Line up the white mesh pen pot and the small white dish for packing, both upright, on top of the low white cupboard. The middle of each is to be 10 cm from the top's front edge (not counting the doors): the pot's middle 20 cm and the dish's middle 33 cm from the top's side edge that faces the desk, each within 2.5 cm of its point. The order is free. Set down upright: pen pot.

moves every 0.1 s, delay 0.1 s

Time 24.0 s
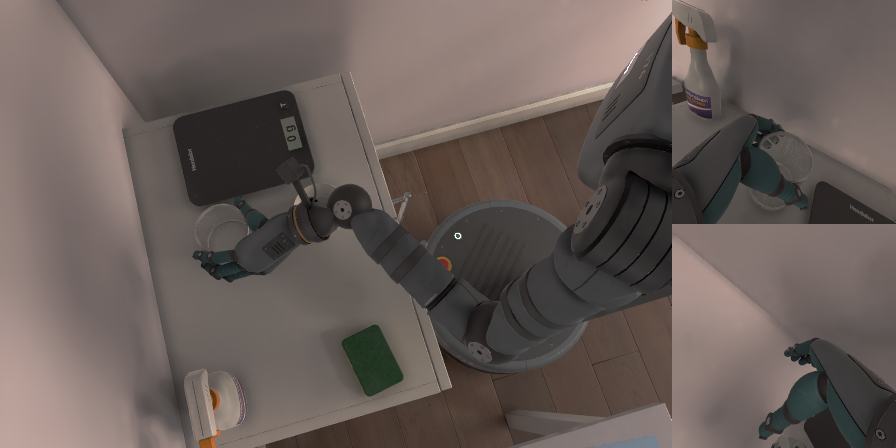C575 R488650379443508419419504558096t515488623i521606624m504606625r487607622l472604602e592682403 L455721308430560539553505585085t515506625i521405626m504406626r488409622l473410609e552696266

L501494500t500493501
L501487500t500495501r500504500
L501480499i500506500r500504500l499497499
L501477499t500495501m500501500l499498499
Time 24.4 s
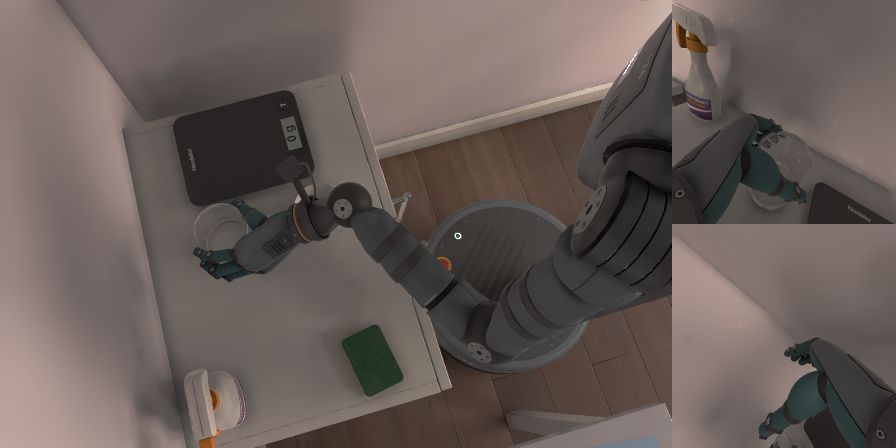C575 R488650379443508419419504558096t515488623i521606624m504606625r487607622l472604602e592682403 L455719308431560539552505585079t515501626i521407626m504407626r487409621l473411609e552696266

L501484500t500493501i500504500
hold
Lt500493501m500502500
Li500505501r500504500
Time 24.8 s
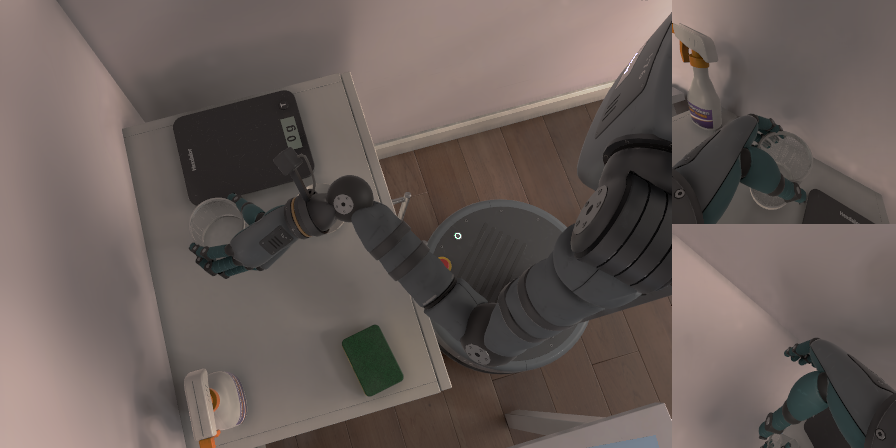C575 R488650379443508419419504558096t515488623i521606624m504606625r487607622l472604602e592682403 L455713308430560539552505585078t515500626i521408626m504407626r487409621l473412610e551695266

L503499499l500497499
L512496496500498501500t500494500
L523493492500496501500i500505500r501504500
L534493489500492500500e519503495
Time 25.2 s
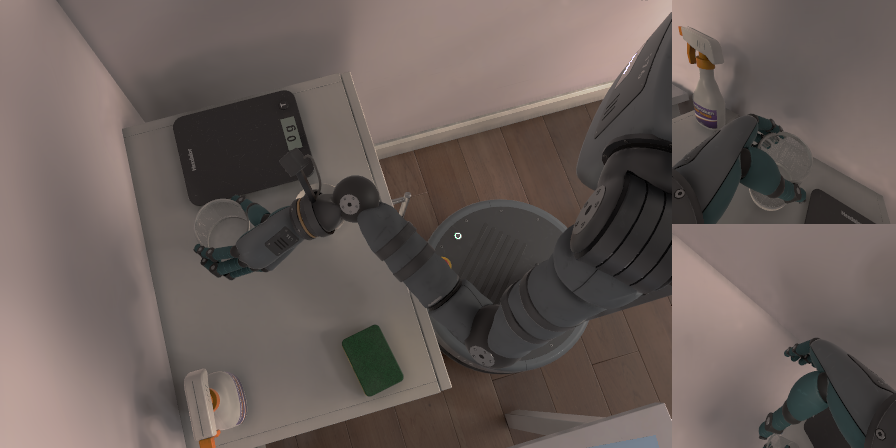C575 R488650379443508419419504558096t515488623i521606624m504606625r487607622l472604602e592682403 L460711306429560537550506586076t515499626i521409626m504408626r487411621l473411609e554696264

L541495486500489500500t500494501i500505500m500502500r501504500l499499500
L546497484500486500500t500493501i500505500m500503500l499500500
L549498484500484500500r500504500
L550500484500484500500e532503504
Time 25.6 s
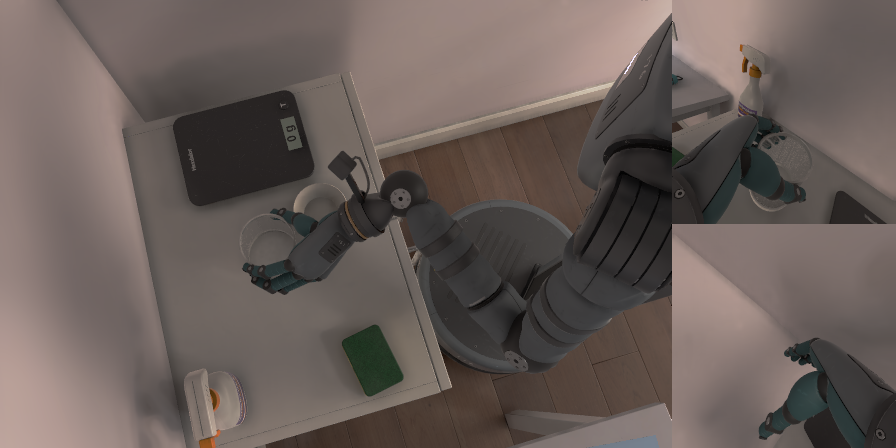C575 R488650379443508419419504558096t515488623i521606624m504606625r487607622l472604602e593682403 L479709299423560522531505595074t515499626i521411626m504409626r488411621l472411609e568698264

L548503484500485500500e531500501
L543509485500488500500e531497499
L537516487500491500500e528495496
L525521491
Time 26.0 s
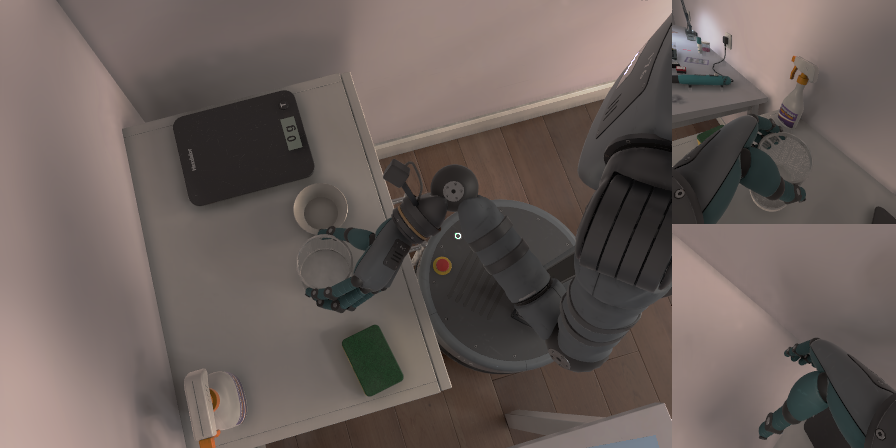C575 R488650379443508419419504558096t515488623i521606624m504606625r487607622l472604602e592682403 L498713291420560508513505599074t515499626i521411626m504409626r487411621l472411609e582696263

L513522495
L505517498
L501511500
L501505500
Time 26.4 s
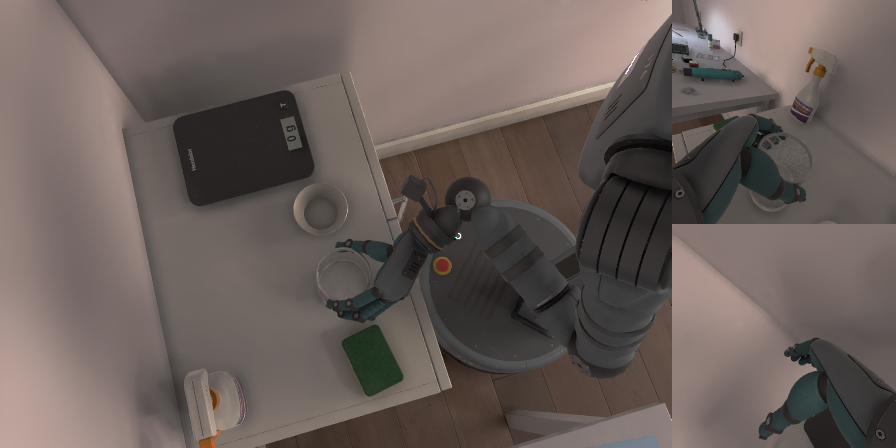C575 R488650379443508419419504558096t515488623i521606624m504606625r487607622l472604602e592682403 L501721290420560507513505599074t515499626i521411626m504409626r487411621l472411609e585695262

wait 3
Lt500496500i500502500m500501500r500502500
Lt499500500i499500500m500501500r500500501
Lt500501500i500499500m500499500r500499500l500499500
Lt500502500i500498500m500498500r500498500l500498499
Lt500502500i500497500m500497500r500497500l500497499
